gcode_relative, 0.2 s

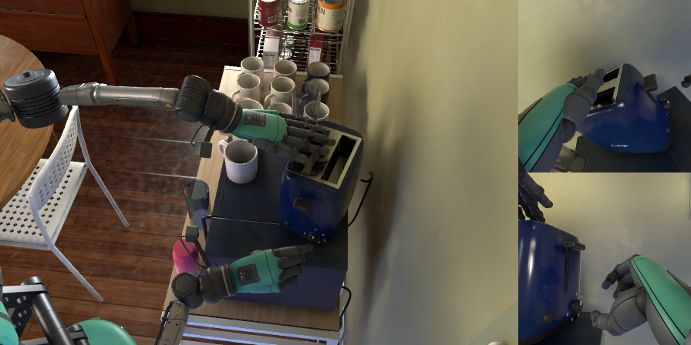R 572 -288 296, 91 -8 -40, 29 -59 76, 23, tips 15 21 124, 15 73 125, 6 44 74, -10 40 66, -21 39 60. L 636 -154 389, 24 -20 -95, -74 60 -31, 28, tips 55 -104 75, 26 -140 101, 5 -154 102, -18 -145 97, -40 -123 85. Camera 241 -588 1105, 38 48 -79, 79 -62 0

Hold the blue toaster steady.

T1 G91 G1 X0.0 Y0.0 Z0.0 A0.0 B0.0 C0.0 S22.3
T2 G91 G1 X-0.8 Y-2.1 Z-16.6 A0.0 B0.0 C0.0 S28.5
